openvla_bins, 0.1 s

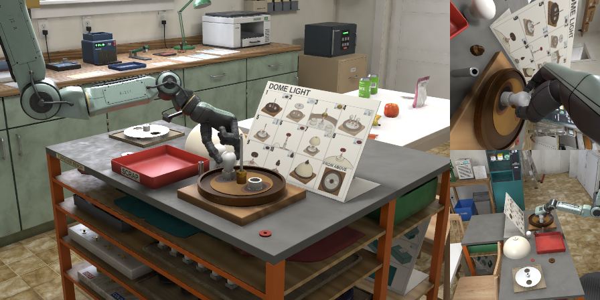R 8 17 1519, 30 92 -27, 87 -16 46, 22, tips 20 27 148, 20 84 150, 8 52 79, -13 49 71. Base. Camera 606, -1 -95 -31

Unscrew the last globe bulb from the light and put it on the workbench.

128 128 128 128 113 123 16 128 128 128 128 128 128 128 128 128 128 128 128 128 128 128
